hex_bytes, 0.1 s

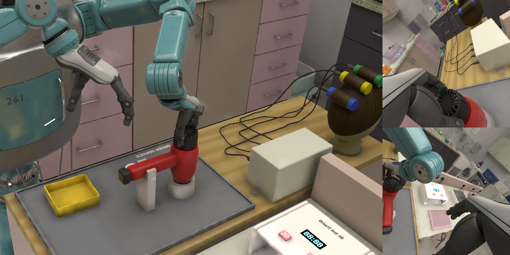R -143 499 821, 0 100 0, 98 0 -22, 96, tips 15 -12 123, 21 106 124, 4 106 125. L 33 667 1012, 1 100 0, -39 0 -92, 49, tips 17 -14 124, 21 -78 125, 3 -77 125. Base. Camera 855, 4 54 84, 100 -7 0

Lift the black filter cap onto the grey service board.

8008008008008008000008008008008008008008008008008027FF7EB8007FB75CA58800800800800800800800800800800800800
